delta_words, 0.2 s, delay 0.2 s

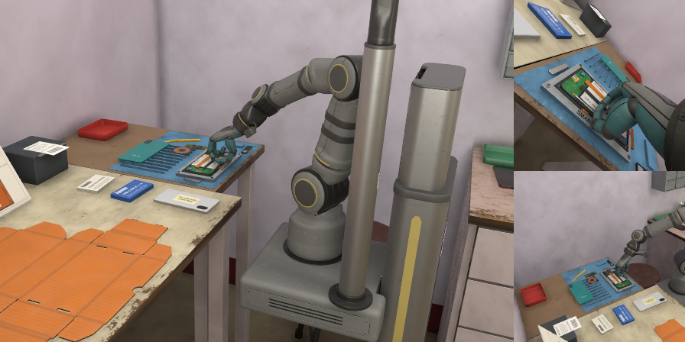R -77 566 1381, -6 100 -1, -94 -5 35, 0, tips 15 34 90, 16 44 92, 6 37 60. Base. Camera 581, 1 39 92, 100 -3 0

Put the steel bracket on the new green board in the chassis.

R up 7 tipaway 0t500501499i501498500m500500500 B500500500
